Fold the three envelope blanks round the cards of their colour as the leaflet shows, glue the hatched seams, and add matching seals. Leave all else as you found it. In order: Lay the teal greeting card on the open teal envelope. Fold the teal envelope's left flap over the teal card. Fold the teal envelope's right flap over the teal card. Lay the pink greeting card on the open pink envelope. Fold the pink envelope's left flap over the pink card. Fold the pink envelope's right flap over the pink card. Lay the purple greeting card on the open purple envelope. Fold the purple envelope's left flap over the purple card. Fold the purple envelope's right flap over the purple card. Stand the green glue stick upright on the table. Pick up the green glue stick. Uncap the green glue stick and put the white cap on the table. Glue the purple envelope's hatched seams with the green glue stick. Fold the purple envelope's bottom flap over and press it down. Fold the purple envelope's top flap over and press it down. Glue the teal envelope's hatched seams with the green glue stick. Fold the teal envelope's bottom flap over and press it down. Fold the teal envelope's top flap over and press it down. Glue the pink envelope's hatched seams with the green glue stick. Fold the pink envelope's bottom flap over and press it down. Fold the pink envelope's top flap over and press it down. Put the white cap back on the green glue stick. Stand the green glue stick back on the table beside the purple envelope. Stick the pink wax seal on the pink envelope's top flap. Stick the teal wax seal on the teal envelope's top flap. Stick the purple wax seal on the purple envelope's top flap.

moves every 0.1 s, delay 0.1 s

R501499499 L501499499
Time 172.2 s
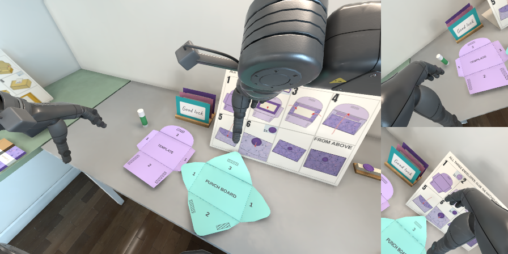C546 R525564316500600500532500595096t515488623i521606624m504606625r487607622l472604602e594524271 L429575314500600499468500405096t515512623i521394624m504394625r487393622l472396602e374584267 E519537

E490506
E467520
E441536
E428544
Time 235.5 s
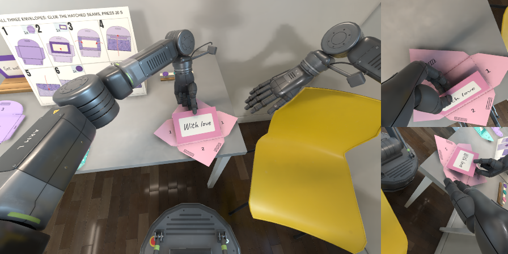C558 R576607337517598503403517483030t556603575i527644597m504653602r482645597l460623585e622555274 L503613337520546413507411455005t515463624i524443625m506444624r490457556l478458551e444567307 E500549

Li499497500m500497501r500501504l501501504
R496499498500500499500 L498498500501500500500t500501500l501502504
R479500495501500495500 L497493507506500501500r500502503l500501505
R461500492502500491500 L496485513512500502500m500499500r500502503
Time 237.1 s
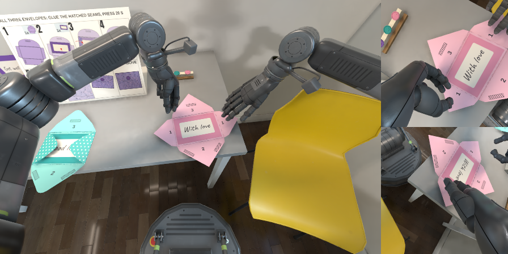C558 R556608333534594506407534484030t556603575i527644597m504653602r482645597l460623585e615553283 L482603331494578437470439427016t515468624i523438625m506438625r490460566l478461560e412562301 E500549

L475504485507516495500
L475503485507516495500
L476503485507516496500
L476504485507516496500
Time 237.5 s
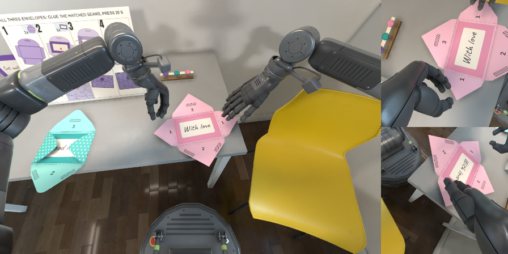C558 R556607333534594506407534484030t556603575i527644597m504653602r482645597l460623585e615553283 L471605325486585449449450430016t515468624i523438625m506438625r490460566l478461560e398563293 E500549

L475504486507516496500
L475504485507516496500
L475504485508516495500
L475504485508516495500
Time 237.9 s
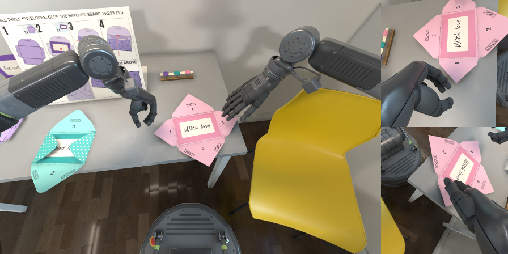C558 R556607333534594506407534484030t556603575i527644597m504653602r482645597l460623585e615553283 L460607320480591463430461440016t515468624i523438625m506437625r490460566l478461560e387565283 E500549

L475504485507516496500
L476503485507516496500
L476504485507516496500
L475504485507516496500
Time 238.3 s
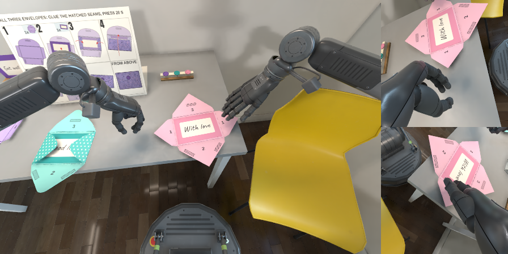C558 R556607334534594506407534484030t556603575i527644597m504653602r482645597l460623585e615553283 L450609314480596479415472455016t515468624i523438625m506437625r490460566l478461560e376565270 E500549

L474504485507516496500
L476504486507515496500
L486502491505509497500
L496500497
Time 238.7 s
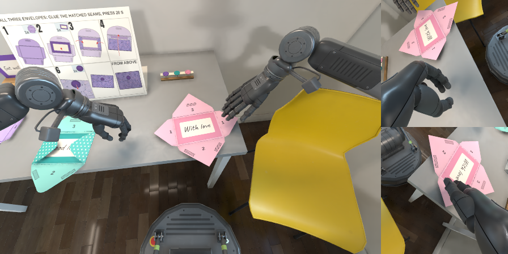C558 R556607334534594506407534484030t556603575i527644597m504653602r482645597l460623585e615553283 L439611309482598495405482474016t515468624i523438625m506437625r490460566l478461560e368562255 E500549

hold
hold
hold
hold
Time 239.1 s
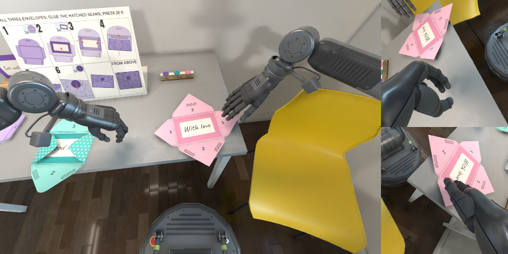C558 R556607334534594506407534484030t556603575i527644597m504653602r482645597l460623585e615553283 L438612309483599496405483476016t515468624i523438625m506437625r490460566l478461560e367562253 E500549

Lt504499500i501496501m500499501
Lt527488497i502478502m500487504r500501505l501500501
Lt545470485i504444491m500454504r498491534l500500514
Lt546453469i502436480m499428490r494449554l493477541
Lt522445458i501444471m498432479r492405532l480435537
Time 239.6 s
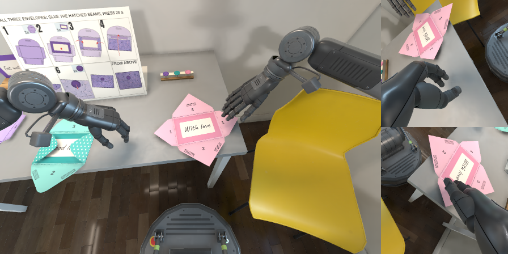C558 R556607334534594506407534484030t556603575i527644597m504653602r482645597l460623585e615553283 L438612309483599496405483476032t551451618i527400624m507408631r490459587l479462568e368562253 E500549

Lt495453462m498455474r494405497l479422513
Lt489473477i500488489m499481484l486439486
Lt491489491i500496495m499492492
Lt495497499i500498498m499496495r500495494l502491492
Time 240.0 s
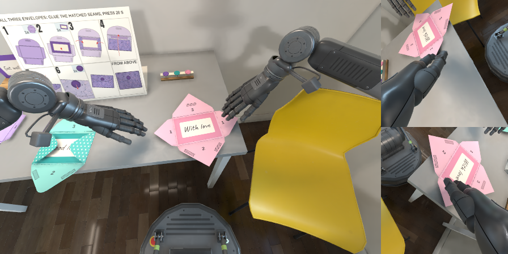C558 R556607334534594506407534484030t556603575i527644597m504653602r482645597l460623585e615553283 L438612309483599496405483476029t559398575i527358599m505350605r482358601l459383591e367562253 E500549

R493505498 L500504498r500498498l501496496
R482515495499500500500e491503509 L501514498499501500500l501498498
R479521494 L502519499
R485520497 L502517500
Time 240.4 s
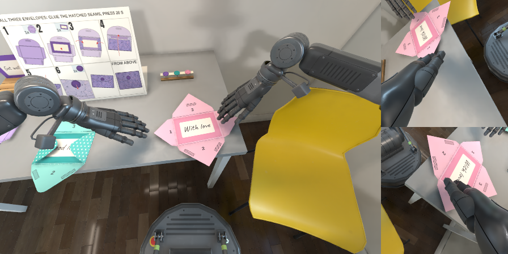C558 R551612333534594505408534483030t556603575i527644597m504653602r482645597l460623585e614554285 L438616308483599496404483477030t556396575i527356597m504347602r482355597l460377585e368563253 E500549

R495518498 L503514499
R502515499 L503512499
R505510500 L506508500
L512504502e505503511
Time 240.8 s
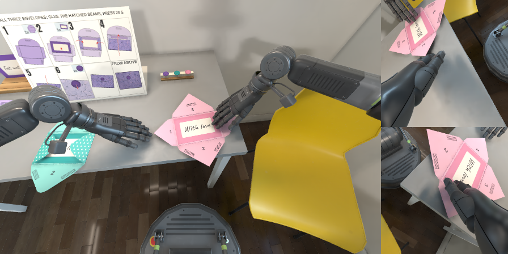C558 R549619332533594506407534484031t556603575i527644597m505655599r482645597l460623585e612557286 L439622309483599496404483477030t555396575i527356597m504347601r482355598l460377585e368565254 E500549

Rm500498503 L515498503
L512490502
L513485502
Rm499495506 L521481503
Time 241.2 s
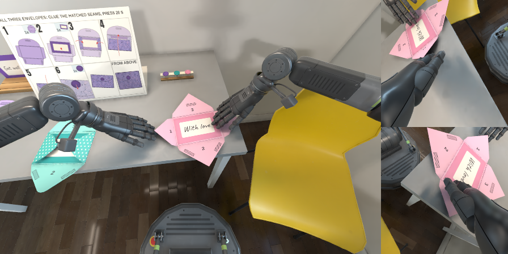C558 R549620332532595505407532484032t556603575i527644597m505657598r482645597l460623585e612558286 L445621310483598495404483477030t555396575i527356597m504347602r482355598l460377585e370566258 E500549

Rm499495506 L527483505500500502500
Rm499494507 L530489506499500505500
Rm499494507 L530495506498500507500
Rm499493508 L530499506498500508500
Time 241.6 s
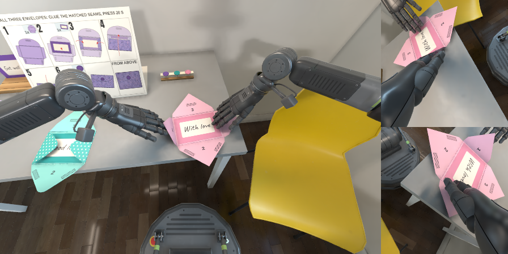C558 R549619333532595505407532484032t556603575i527644597m505656599r482645597l460623585e613558286 L456615312479598494405478477030t555396575i527356597m504347602r482355598l460377585e376568269 E500549

L521502503499500508500
Rm498493508 L507505500499500507500
Rm498492509 L498506499499500505500
L496505499
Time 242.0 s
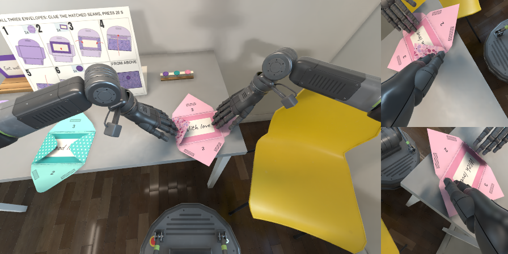C558 R549619332531595506407532483031t556603575i527644597m505655600r482645597l460623585e612558286 L462617313468594492408467478030t555396575i527356597m504347601r482355598l460377585e385570280 E500549

Rm499492509 L496504499m500499500
Rm499492509 L496506498
L497506498m501501502
Rm499491509
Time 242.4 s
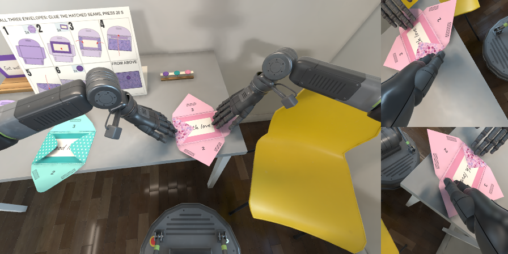C558 R549619332531595506407532483031t556603575i527644597m504655601r482645597l460623585e613558286 L461619313468594492408467477031t555396575i527356597m504344599r482355598l460377585e385571280 E500549

Rm499492509 Lm501502503
L500502499499500502500m500503504
R502503499m499491509
R500500499m499493507
R496494498m499493507 Lm500504504
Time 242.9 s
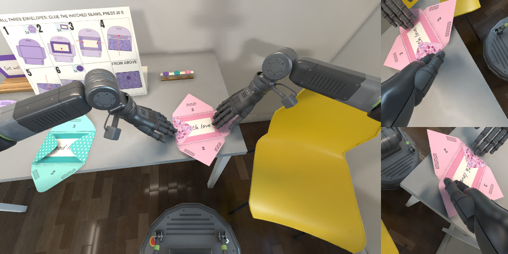C558 R549619333531595506406531483031t556603575i527644597m504654601r482645597l460623585e613558286 L461619313468595492408467477031t555396575i527356597m505343598r482355598l460377585e384571279 E500549

R494488498m499492508 Lm500504505
R495483498
R508483501500500500500m501501498 Lm500507507
R528488505499500504500m501506494 Lm499505506
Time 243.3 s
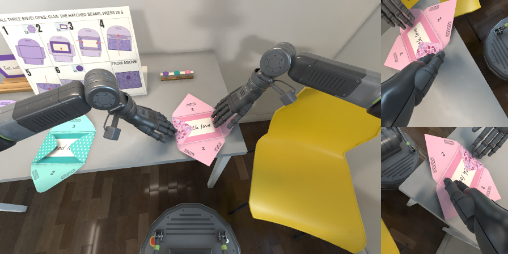C558 R547615332533594505407534483027t556603575i527644597m503646609r482645597l460623585e611556287 L461619313469595492408468477031t555396575i527356597m505344599r482355598l460377585e384571279 E500549

R543497508499500507500m501507493e520500479 Lm499506506
R547504509499500508500e519502479 Lm499508508
R545508509499500507500e514505483 Lm499508509
R543511509498500506500e510507486 Lm500507508
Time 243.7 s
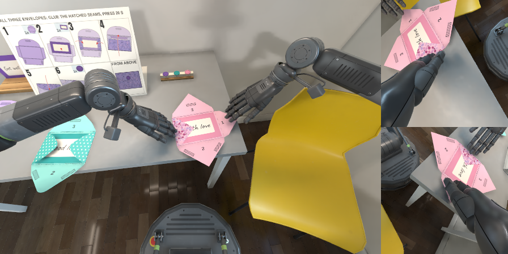C558 R562613335524597504405525483030t556603575i527644597m504653603r482645597l460623585e618556279 L461619313469595493408468477031t555396575i527356597m504345600r482355598l460377585e384571279 E500549

R532515506499500505500e505507492 Lm500508508
R514520502 Lm500508508
R499517499
R488508497
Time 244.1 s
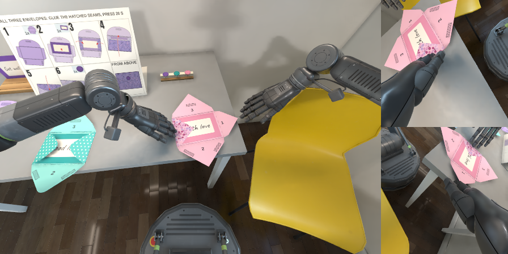C558 R575621338517599503403517483030t556603575i527644597m504653602r482645597l460623585e621560275 L461619313469595493408468477030t555396575i527356597m504346601r482355598l460377585e384571279 E500549

R484498496500500500500
R487491497
R486485497 Lm500507508
R479481495
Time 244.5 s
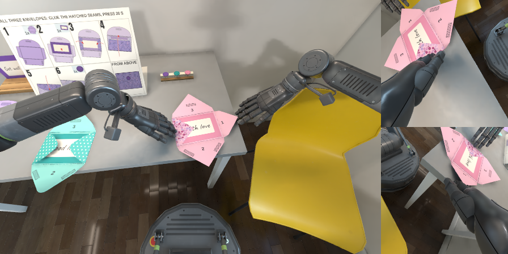C558 R570622337517598503403517483030t556603575i527644597m504653602r482645597l460623585e620561276 L461619313469595493408468477030t555396575i527356597m504346601r482355598l460377585e384571279 E500549

R472483494500500498500 Lm500508509
R469489493501500495500 Lm500509510
R470496493501500493500e490494513
R471499493502500492500e487493516
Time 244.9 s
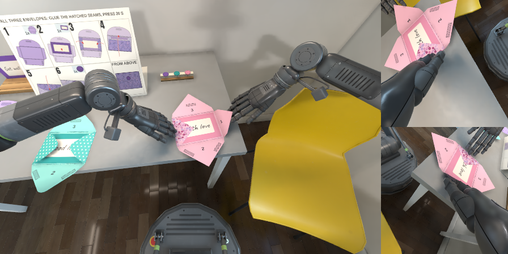C558 R560616335521598503404521483030t556603575i527644597m504653602r482645597l460623585e618559280 L461619314469595493408468477030t555396575i527356597m504346601r482355598l460377585e384571279 E500549

R478502495502500492500
R491505498501500493500
R502506500501500495500
R504504500
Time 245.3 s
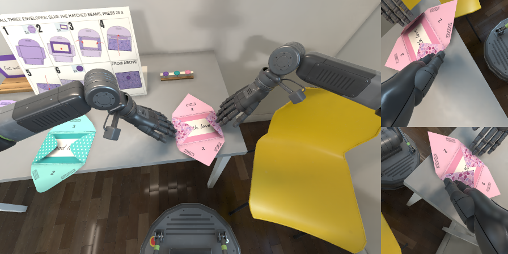C558 R552616333532595505407532483030t556603575i527644597m504653602r482645597l460623585e614557285 L461619313469595493408468477030t555396575i527356597m505346601r482355598l460377585e384571279 E500549

R504504499
R504506500
R504510500 L498506498m500509509
R503513500 L498511498
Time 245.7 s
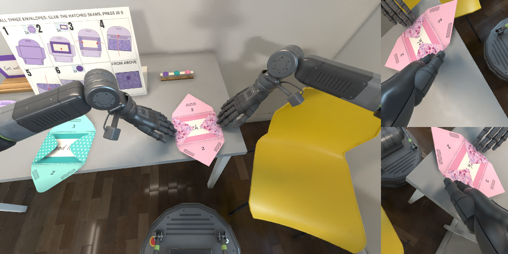C558 R553619333533594506407534484031t556603575i527644597m504655600r482645597l460623585e614557284 L461619313469595493408468477030t555396575i527356597m504346602r482355598l460377585e384571279 E500549

R502513499 L498513498
Rm500496505 Lm500510510
hold
Rm500495507
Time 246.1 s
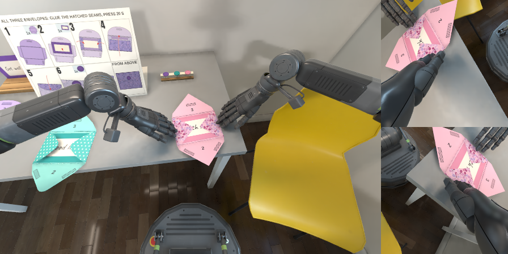C558 R554621334529595506406530484033t556603575i527644597m504658596r482645597l460623585e615559284 L461620314472596494407471476030t555396575i527356597m504346601r482355598l460377585e383572279 E500549

hold
R499507499m499493509
Rm499490511
Rm499489512 Lm500510510
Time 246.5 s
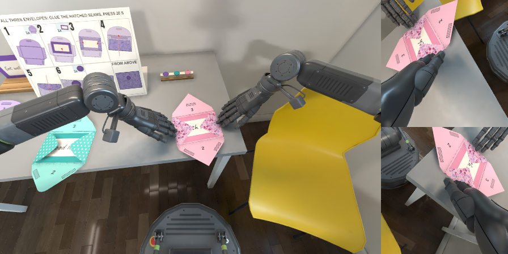C558 R554621334528596506406529484033t556603575i527644597m505658596r482645597l460623585e615559284 L461620314473596495407472476030t555396575i527356597m504347602r482355598l460377585e383572278 E500549

hold
Rm499491510
Rm499491510
hold
Rm499491511 Lm500510511
R500505499 L498506499
R499499499m498490512 L499500499
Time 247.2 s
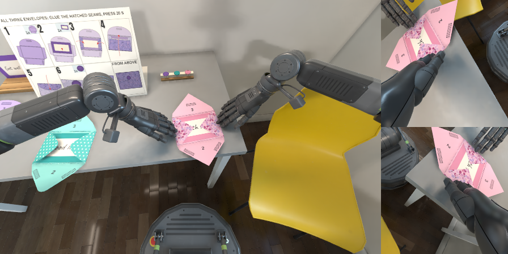C558 R554621334528596506406528484032t556603575i527644597m505656598r482645597l460623585e615559284 L461620314473596495407472476030t555396575i527356597m504346601r482355598l460377585e383572278 E500549

R497495499m499489512 L501496500e509494513
R496494499m499489511 L503495500m500509509
R498486499m499490510 L501486499m500509509
R504471499500500496500 L496472498m500509508
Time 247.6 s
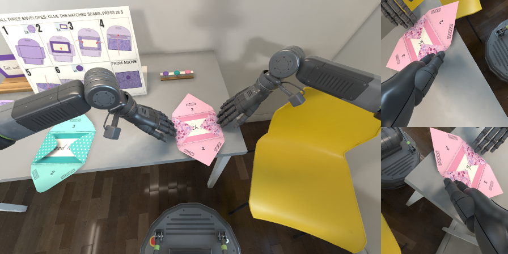C558 R552618333530595506406531483029t556603575i527644597m504651605r482645597l460623585e614558284 L462618313470595493408469477028t555396575i527356597m505349605r482355598l460377585e385570280 E500549

R511461501m500501499e503480498 L488462496m500500499
R520461503m501508492 L479461494m500492492
R520471503m501509491 L480471494
R510487501m501506493 L490487497m500493493
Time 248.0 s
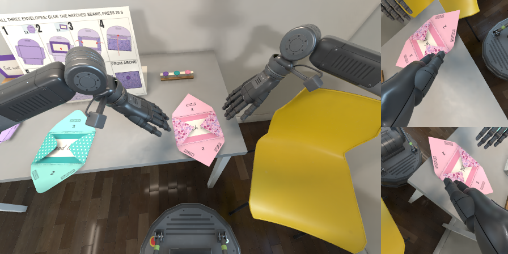C558 R557604334533594506407534483027t556603575i527644597m503647609r482645597l460623585e616551283 L457604312467594492409466477026t555396575i527356597m504354609r482355598l460377585e382564279 E500549

hold
hold
hold
hold
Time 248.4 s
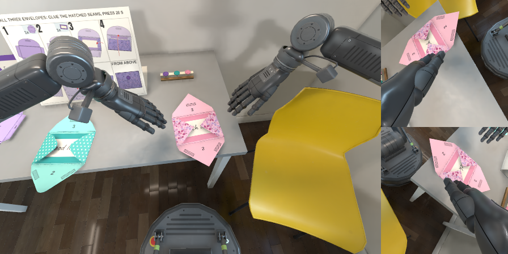C558 R560601334534594506407534483030t556603575i527644597m504653602r482645597l460623585e616550282 L454601312467594492409466478030t555396575i527356597m504347602r482355598l460377585e381562277 E500549

hold
Lt511508504i499505505m500502502r500501501
R500500500 Lt523533520i498516516m501513511r501525518l501508507
Lt514563538i498526522m502527519r504570520l506540519
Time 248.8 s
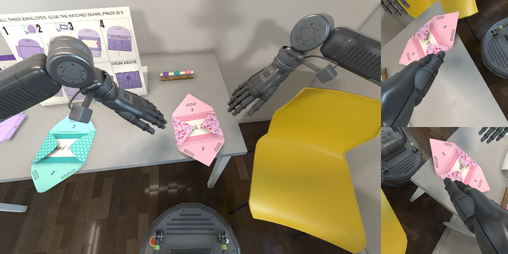C558 R560601334534594506408534483030t556603575i527644597m504653602r482645597l460623585e616550282 L454601312467594492409466478030t557397576i527357598m504347603r482355598l460377585e381562278 E500549

Lt480586545i498527519m502540519r507597486l515575502
Lt442587530m501531512r506577452l517572469
Lt445557513i499513506m500520505r504535451l506544459
Lt466530499m500508501l506511470
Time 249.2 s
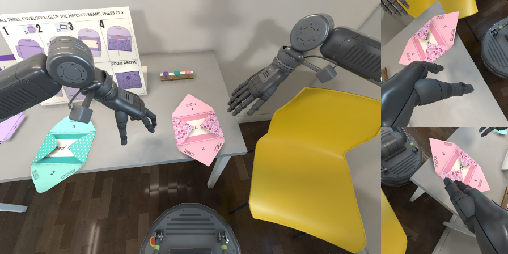C558 R560601335534594506408534483030t556603575i527644597m504653602r482645597l460623585e616550282 L454601312467594492409466478079t551482624i524389622m506386624r489454593l472450590e381562277 E500549

Lt489511497r500500492l504500493
R502498497500501500500 L499499499500499500500t495498500i500503501m500504500l502499496
R509495484500507503500 L498495502501493499500t497490501i500508501m500508500
R517490471500512506500 L496490504503486498500t498484501i500512501m500512500
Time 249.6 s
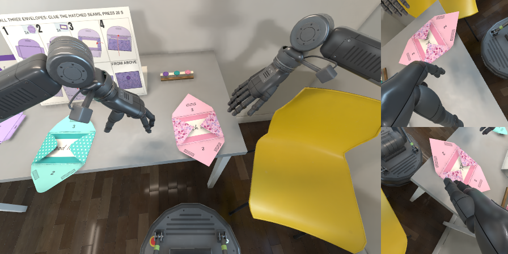C558 R560601334534594505407534484030t556603575i527644597m504653602r482645597l460623585e617550282 L454601312467594491409466477096t517511623i524396625m506394625r490460567l478461562e381562277 E500549

R521488464500515508500 L495487505503483498500m500512500
R522488463500515508500 L495487506503482498500t500490500i500504498m500512500
R522489463500515508500 L495488506503482497500t500489500i500505499m500512500
R520490466500514507500 L495488506503482497500t500486500i500509499m500512500
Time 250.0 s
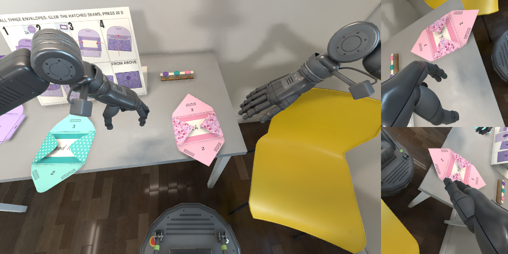C558 R568597320524597500403524503030t556603575i527644597m504653602r482645597l460623585e629551264 L452597314472595488416469455071t515495625i523408626m506409625r490460566l479461560e378560275 E500549

R512494479499509504500 L494488506503483498500t500488500i500511500m500512500
R503498493499503502500 L494488506503483498500t500491500i500511500m500512500
L494489506503482498500t500491500i500512500m500512500
R499499500 L494488506503483498500t500491500i500512500m500512500e496492496
